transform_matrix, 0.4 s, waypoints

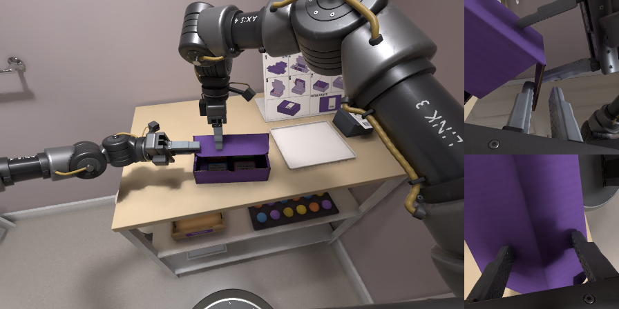R 545 5 1011, -21 0 -98, -98 2 21, 69. L 510 69 1011, -2 -100 0, -35 1 94, 20. Base. Head -4 49. Camera 128 -5 1409, 66 -4 -75, -7 -100 0
right matrix: -0.015 -0.977 -0.211 0.545 -1.000 0.016 -0.003 0.005 0.007 0.211 -0.977 1.011; gripper: 0.069
left matrix: 0.935 -0.354 -0.025 0.510 -0.022 0.012 -1.000 0.069 0.354 0.935 0.004 1.011; gripper: 0.020
base: 0.000 0.000 0.000
head: -0.065 0.849

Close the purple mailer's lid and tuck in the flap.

right matrix: -0.013 -0.977 -0.212 0.545 -1.000 0.014 -0.004 0.006 0.006 0.212 -0.977 1.010; gripper: 0.068
left matrix: 0.932 -0.361 -0.026 0.515 -0.022 0.014 -1.000 0.110 0.361 0.933 0.005 1.009
head: -0.058 0.851
